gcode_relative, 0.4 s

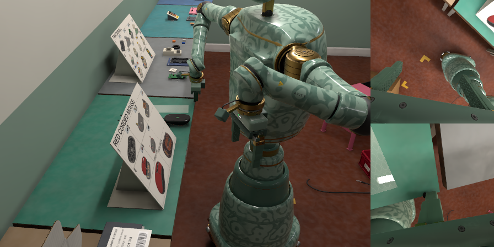R 172 -413 14, -8 -21 -97, -34 -91 22, 0. L 338 441 327, 0 0 -100, 0 -100 0, 110. Base. Camera 724 1137 903, -26 -81 -53, -95 31 -1

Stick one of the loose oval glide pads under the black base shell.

T1 G91 G1 X1.5 Y3.6 Z0.1 A0.1 B0.0 C1.7 S0.0
